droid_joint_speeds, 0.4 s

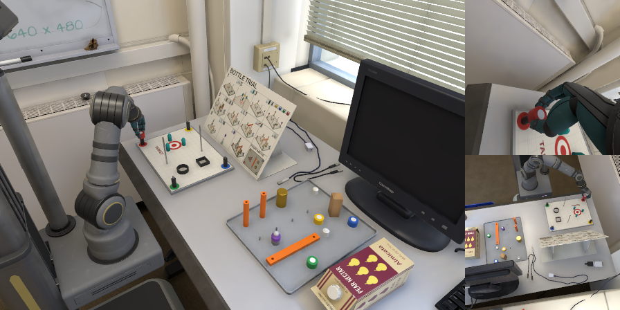R joints -23 21 43 105 -47 29 48, 312 426 803, 0 -1 -100, 67 74 -1, 21, tips 11 21 104, 19 53 106, 9 56 106. Torso joints 364. Base. Camera 16 -747 1541, 43 68 -60, 84 -54 -1

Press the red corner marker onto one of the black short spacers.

[-0.02, 0.02, -0.02, 0.00, -0.03, -0.01, 0.03, 0.71, -0.015, -0.094, 0.042, 0.006, 0.050, 0.021, 0.013, 0.053, 0.026, 0.001, 0.000, 0.000, 0.000]
